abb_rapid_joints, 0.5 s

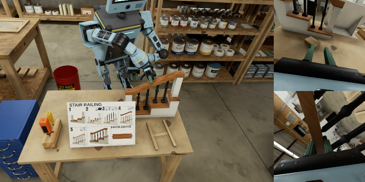R joints 129 -11 -140 86 -140 100 -102, 631 -67 299, 88 -48 0, 23 42 -88, 26. L joints 59 30 -105 127 -44 -77 -95, 336 -4 114, 83 -45 -32, -48 -88 -1, 32. Torso joints 428. Base. Camera 1325 -729 1058, -60 46 -66, 56 82 7
T_ROB_R: MoveAbsJ [129.1,-11.1,-140.0,85.6,-139.9,100.3,-101.9], vmax, fine, tool0;
T_ROB_R: g_MoveTo 26.3;
T_ROB_L: MoveAbsJ [59.2,29.5,-104.7,126.8,-43.9,-76.6,-95.0], vmax, fine, tool0;
T_ROB_L: g_MoveTo 32.3;
Set_torso [427.8];
Set_base [0.0,0.0,0.0];

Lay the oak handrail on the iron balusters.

T_ROB_R: MoveAbsJ [129.1,-11.2,-140.0,85.7,-139.8,100.3,-101.9], vmax, fine, tool0;
T_ROB_R: g_MoveTo 39.7;
T_ROB_L: g_MoveTo 30.0;
Set_base [0.0,-0.1,0.0];
